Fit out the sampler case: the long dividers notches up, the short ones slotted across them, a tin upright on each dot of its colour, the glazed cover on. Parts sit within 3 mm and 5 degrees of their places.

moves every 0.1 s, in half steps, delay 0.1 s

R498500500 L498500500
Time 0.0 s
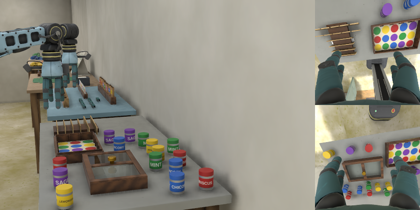C511 R414561582500600500487500599112t519434631i519566631m481566631r481434631e357517531 L405561692500600500513500401112t519566631i519434631m481434631r481566631e338517728

B503499503
B511496509
R500500500 B521493518
B531490527
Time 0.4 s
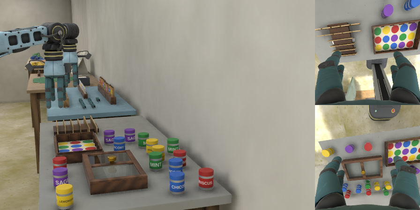C511 R416561583500600500486500599112t519434631i519566631m481566631r481434631e360517532 L405561693500600500514500401112t519566631i519434631m481434631r481566631e339517728

B540487534
B546485538
B549485541
B550485543
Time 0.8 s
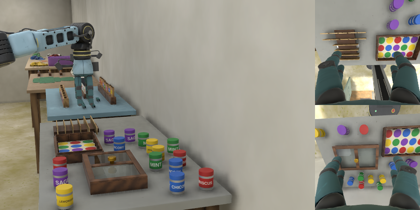C511 R437561593500600500476500597112t519434631i519566631m481566631r481434631e386517538 L416561702500600500524500403112t519566631i519434631m481434631r481566631e346517730

B549485542
B545486538
B538488532
B529491525
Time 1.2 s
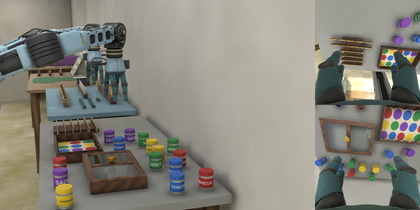C511 R464562612500600500463500593112t519434631i519566631m481566631r481434631e417517548 L429562717500600500537500407112t519566631i519434631m481434631r481566631e354517735

L492496499 B519494517
B509497508
hold
hold
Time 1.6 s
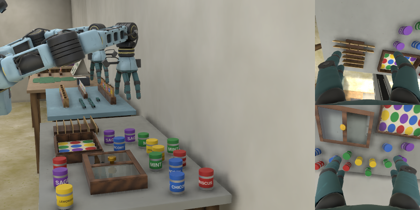C511 R471561619500600500459500591112t519434631i519566631m481566631r481434631e431517554 L431561722500600500541500409112t519566631i519434631m481434631r481566631e357517737

hold
hold
hold
hold
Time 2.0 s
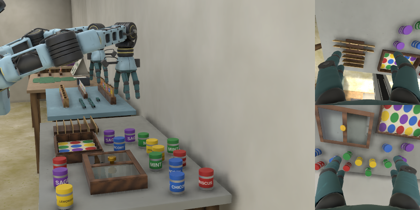C511 R471561618500600500460500591112t519434631i519566631m481566631r481434631e431517554 L431561722500600500540500409112t519566631i519434631m481434631r481566631e357517737

hold
hold
hold
hold
hold
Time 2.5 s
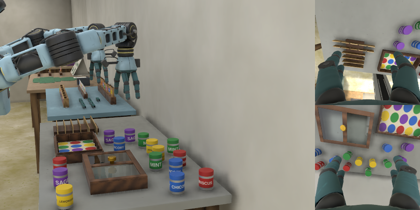C511 R471561618500600500460500591112t519434631i519566631m481566631r481434631e431517554 L431561722500600500540500409112t519566631i519434631m481434631r481566631e357517737

hold
L496498498
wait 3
R482514485t500512500i500488500m500488500r500512500 L491516511500492500500t500488500i500512500m500512500r500488500
R466530469 L484534521500482500500
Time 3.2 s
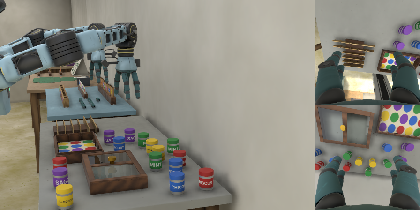C511 R471561618500600500460500591112t519435631i519565631m481565631r481435631e431517554 L431561722500600500541500409112t519566631i519434631m481434631r481566631e357517737

R446550449t500511499i500489499m500489499r500511499 L479548528500468500500t500489500i500511500m500511500r500489500
R433562439t500510499i500490499m500490499r500510499 L478552529500460500500t500489499i500510499m500510499r500489499
R424570430t500512500i500489500m500489500r500511500 L478552529500454500500t500489500i500511500m500511500r500489500
R421574427t500513500i500488500m500488500r500512500 L480552530500452500500t500489500i500511500m500511500r500489500
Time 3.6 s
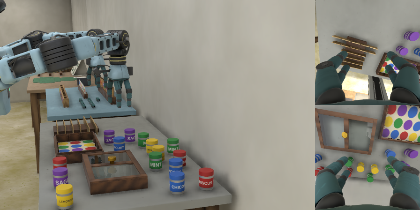C511 R463569611500600500460500591083t519451631i519550631m481550631r481450631e428521545 L428568726500600500555500417083t519549631i519449631m481449631r481550631e354520740

R420574426t500513500i500488500m500488500r500512500 L479552532500450500500t500488500i500512500m500512500r500488500
R421572428t500512500i500488500m500488500r500512500 L479552532500450500500t500488500i500511500m500511500r500489500
R430562437t500505500i500488500m500488500r500512500 L479550532500450500500t500488500i500511500m500511500r500489500
R442550449t500505500i500495500m500495500r500505500 L479552532501450498500t500488500i500512500m500512500r500488500
